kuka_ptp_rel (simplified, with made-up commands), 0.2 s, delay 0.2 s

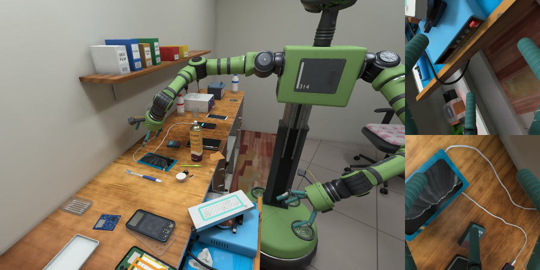R joints 30 88 -48 81 -125 74 11, 345 -705 929, -7 -56 -83, -11 -82 56, 102. L joints 54 24 -93 79 -80 22 -80, 474 -76 799, 14 -78 -62, -90 16 -40, 102. Torso joints 769. Camera 988 -218 1350, -84 -27 -48, -29 96 -2

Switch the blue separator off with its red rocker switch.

END
